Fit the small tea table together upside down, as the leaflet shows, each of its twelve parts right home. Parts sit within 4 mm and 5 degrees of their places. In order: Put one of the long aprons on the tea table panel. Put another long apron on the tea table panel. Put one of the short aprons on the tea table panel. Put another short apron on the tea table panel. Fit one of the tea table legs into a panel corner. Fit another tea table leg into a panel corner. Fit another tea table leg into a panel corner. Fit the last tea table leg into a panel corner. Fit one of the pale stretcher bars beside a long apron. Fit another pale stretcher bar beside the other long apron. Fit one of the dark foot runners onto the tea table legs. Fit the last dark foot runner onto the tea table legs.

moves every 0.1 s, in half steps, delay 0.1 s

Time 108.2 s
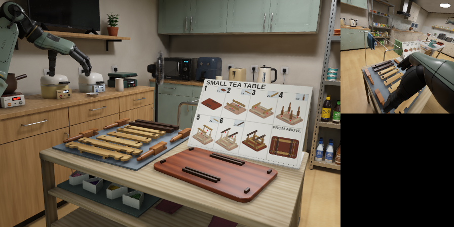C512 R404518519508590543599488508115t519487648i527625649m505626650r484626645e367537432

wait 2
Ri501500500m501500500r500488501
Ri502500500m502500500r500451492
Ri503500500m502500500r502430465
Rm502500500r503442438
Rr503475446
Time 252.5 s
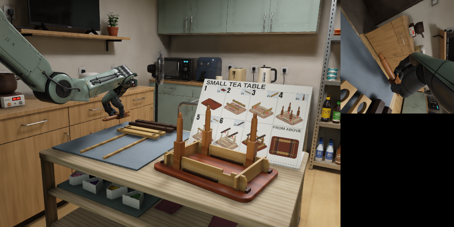C512 R437575583526584548412500548021t520536648i531577650m509576650r487551568e407528472

R511474481510516506500
R513464475514522509500
R517456471517526511500
R520452469519530513500
R520452467519530513500
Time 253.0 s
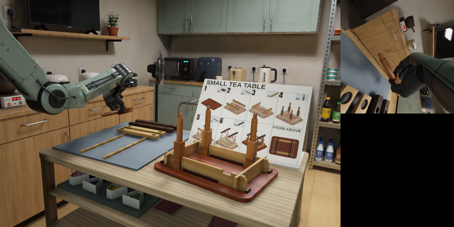C512 R440567578528581552422488561021t520536648i531577650m509576650r487551568e404536462

R520452467519530513500
R520452467519530513500
R520454465517530513500
R524460461517530513500
R528464455519530513500
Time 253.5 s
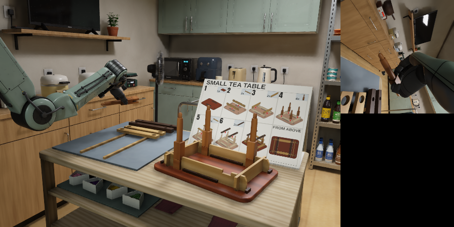C512 R446553569534575556445467577021t520536648i531577650m509576650r487551568e399545450

R530468451519530513500
R533472448519530511500
R533472448519530511500
R533472448517530513500
R533474448517530513500
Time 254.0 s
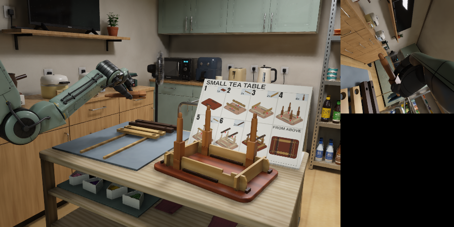C512 R455544555541570559473447581021t520536648i531577650m509576650r487551568e393551437

R533474446519530511500
R535476442519530511500
R539478438517532513500
R543480434517532513500
R545482430517530511500
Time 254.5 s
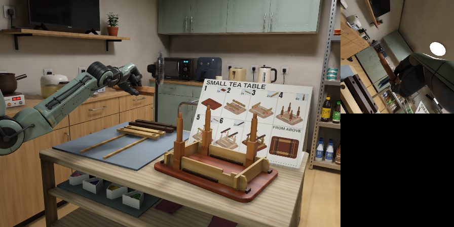C512 R466537539549566558504432573021t520536648i531577650m509576650r487551568e386555427

R546484426517530511500
R546484424517532513500
R548484424517532513500
R548484424517530513500
R550484424517530513500
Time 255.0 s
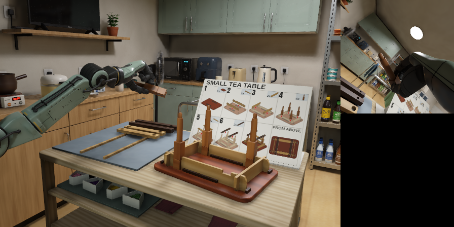C512 R479532519556563554533423555021t520536648i531577650m509576650r487551568e381556420

R552488422517528513500
R554492417519526515500
R556494413519522517500
R558496411521520517500
R561496409521520517500
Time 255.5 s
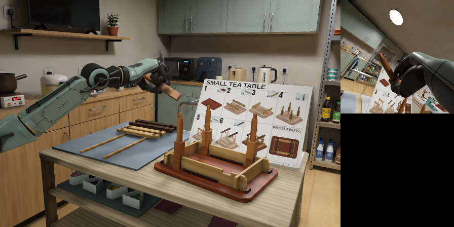C512 R494528497560562551555422530021t520536648i531577650m509576650r487551568e380557416

R561498407521518519500
R561498407521518519500
R558502411521518519500
R554508415521518519500
R552514418521520521500
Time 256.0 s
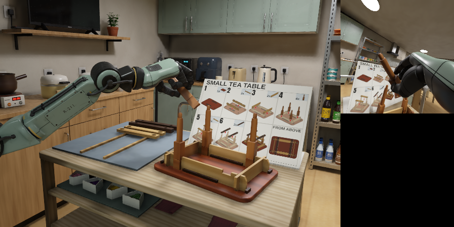C512 R511527472557561555571430504021t519536648i531577650m509576650r487551568e385556415

R550518424523520521500
R548518426523520521500
R548522426523520521500
R545524430523520521500
R541532436523520521500
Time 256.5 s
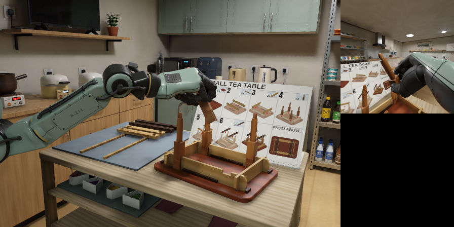C512 R525532451554560559582448476021t519536648i531577650m509576650r487551568e393555413

R537540444523520521500
R530550451523520521500
R528554455523520521500
R526556457523520521500
R524556461521520519500
